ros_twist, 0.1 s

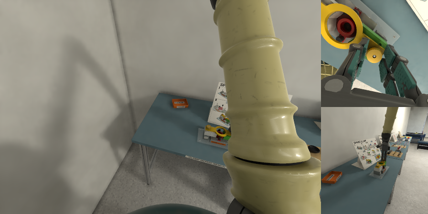R 413 -637 112, 0 0 -100, -33 -94 0, 32. Base. Camera 129 -35 697, 72 -30 -63, -39 -92 0

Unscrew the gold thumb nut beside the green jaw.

twist: {linear: {x: -0.002, y: 0.005, z: -0.002}, angular: {x: -0.01, y: 0.01, z: -2.22}}
gripper: {position: 0.032}
cmd_vel: {linear: {x: 0.000, y: 0.000}, angular: {z: 0.00}}
